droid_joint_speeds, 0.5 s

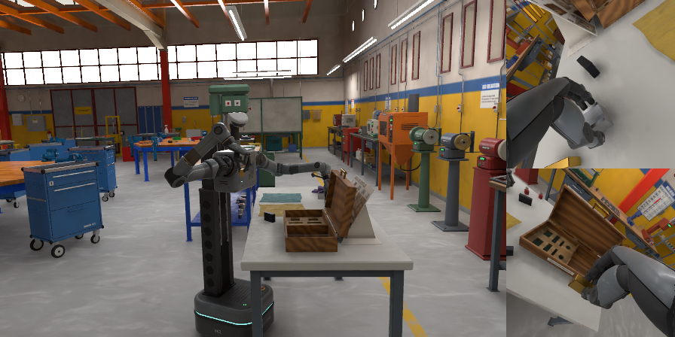R joints -40 76 86 129 114 -94 5, 330 -416 1156, 1 0 -100, 94 34 0, 8, tips 17 33 123, 24 58 125, 6 58 125, -14 43 56. L joints 5 66 0 102 88 -71 -38, 524 409 836, -2 3 -100, -66 75 3, 55, tips 17 -11 123, 27 -83 125, 6 -82 124, -13 -40 67. Torso joints 581. Base. Camera 1220 -2008 1429, -46 88 -15, 89 46 -3

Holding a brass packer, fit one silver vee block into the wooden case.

[0.00, 0.00, 0.00, 0.00, 0.00, 0.00, 0.00, 1.00, 0.000, 0.000, 0.000, 0.000, 0.000, 0.000, 0.000, 0.000, 0.000, 0.000, 0.000, 0.000, 0.00, 0.00, 0.00, 0.00, 0.00, 0.00, 0.00, 0.59, 0.000, -0.016, 0.000, -0.001, 0.018, 0.000, 0.000, 0.018, 0.000, 0.000, 0.000, 0.000, 0.000, 0.000, 0.000, 0.000]
